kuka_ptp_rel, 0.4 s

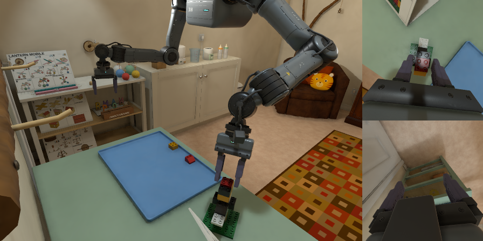R joints 10 -1 1 92 8 -99 82, 496 -247 942, 5 5 -100, -100 2 -5, 94. L joints -33 46 26 100 -50 -44 -87, 324 592 932, 31 25 -92, 63 -78 0, 44. Torso joints 594. Base. Camera 669 964 1357, -42 -79 -45, -89 45 2

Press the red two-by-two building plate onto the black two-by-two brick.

L: PTP_REL {A1 -0.76, A2 -0.13, A3 2.22, A4 2.08, A5 -3.08, A6 -0.60, A7 2.09}
